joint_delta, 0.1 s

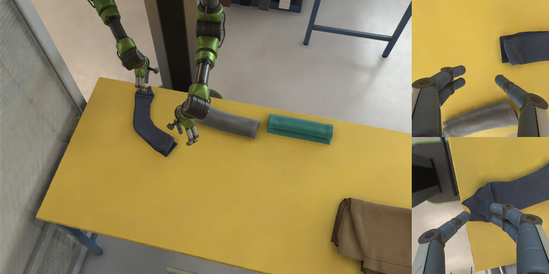R joints -41 -21 96 21 -99 40, 211 -74 849, 14 0 -99, 99 0 14, 34, tips 0 -26 146, 12 24 146, -12 25 146. L joints 5 1 89 30 -106 48, 473 199 933, 21 0 -98, -60 -79 -13, 49, tips 0 33 145, 12 -33 146, -12 -33 146. Torso joints 828. Base. Camera 1177 500 2328, -45 -14 -88, -23 97 -3

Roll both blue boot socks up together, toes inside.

R506502500497496495501t500500500i500500500m500500500 L500499502500500500500t500500500i500500500m500500500 B498501500
